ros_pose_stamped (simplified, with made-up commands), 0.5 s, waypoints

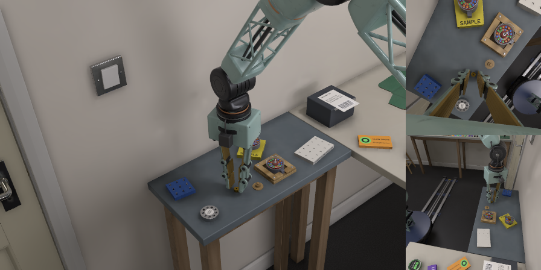R 895 1 37, 0 0 -100, -91 -42 0, 26. Camera 70 636 990, 67 -43 -60, -58 -81 -7
pose: {position: {x: 0.8947, y: 0.0011, z: 0.0369}, orientation: {x: -0.844, y: 0.537, z: 0.000, w: 0.000}}
gripper: {position: 0.0261}

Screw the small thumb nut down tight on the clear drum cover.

pose: {position: {x: 0.8946, y: 0.0010, z: 0.0254}, orientation: {x: -0.844, y: 0.537, z: 0.000, w: 0.000}}
